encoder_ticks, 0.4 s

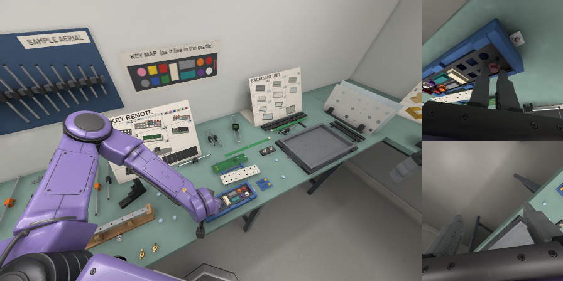R joints 148 73 46 95 -29 -128 62, 461 -450 1165, 0 0 -100, 0 100 0, 94. L joints 103 32 52 134 -111 -78 132, 382 87 896, 43 -4 -90, 9 100 0, 16. Torso joints 804. Base. Head 14 46. Camera 128 20 1522, 68 17 -72, 25 -97 0
3736,2884,2574,3125,1720,596,2754,94,3216,2415,2634,3574,786,1158,3552,16,804,0,0,2048,2210,2568

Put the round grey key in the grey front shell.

3737,2884,2573,3126,1720,596,2755,94,3267,2434,2653,3603,845,1154,3528,16,804,0,0,2048,2209,2568
